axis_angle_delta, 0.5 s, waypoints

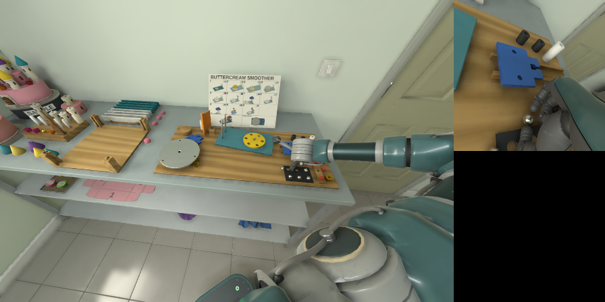R 354 -522 10, 2 -3 -100, 34 -94 3, 13, tips 17 27 106, 17 67 108, 6 44 74, -10 40 66, -22 39 60. Base. Head -29 46. Camera 122 -45 554, 61 -33 -72, -48 -88 0

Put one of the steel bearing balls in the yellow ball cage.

position: 0.0 0.0 -0.5; gripper: 0.6; thumb: 0.1 0.5 0.0; index: 0.1 -0.5 0.0; middle: 0.0 0.0 0.0; ring: 0.0 0.0 0.0; little: 0.0 0.0 0.0
base: 0.0 0.0 0.0
head: 1.1 -0.1
